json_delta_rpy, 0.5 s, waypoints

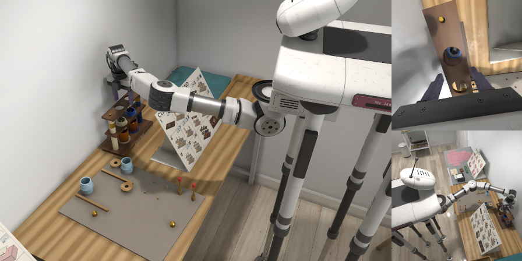R 868 -163 219, 0 -1 -100, -99 14 0, 65. Base. Camera 217 1004 1126, 20 -74 -64, -96 -28 1

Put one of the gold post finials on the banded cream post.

{"arm": {"position": {"x": 4.0, "y": 98.7, "z": 21.7}, "rotation": {"roll": 0.4, "pitch": 0.1, "yaw": 0.5}, "grip": 0.54}, "base": {"forward": 0.2, "left": -0.3, "turn_left": 0.0}}
